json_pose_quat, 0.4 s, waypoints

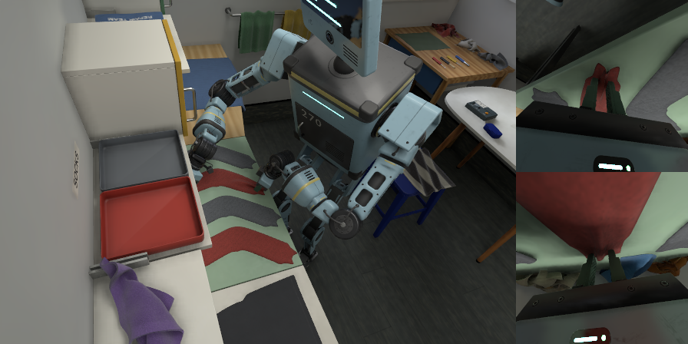R 557 -300 18, 67 -7 -73, 11 99 0, 23. L 292 -98 17, 14 -32 -94, 91 40 0, 17. Base. Camera 910 406 1012, -51 -42 -75, -72 69 10
{"right": {"position": [0.557, -0.300, 0.018], "rotation": [0.364, 0.051, 0.930, -0.020], "gripper": 0.023}, "left": {"position": [0.292, -0.098, 0.017], "rotation": [0.149, 0.537, 0.824, -0.098], "gripper": 0.017}, "base": [0.000, 0.000, 0.000]}

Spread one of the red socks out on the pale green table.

{"right": {"position": [0.556, -0.301, 0.014], "rotation": [0.354, 0.052, 0.934, -0.016], "gripper": 0.010}, "left": {"position": [0.291, -0.098, 0.014], "rotation": [0.147, 0.537, 0.825, -0.099], "gripper": 0.010}}
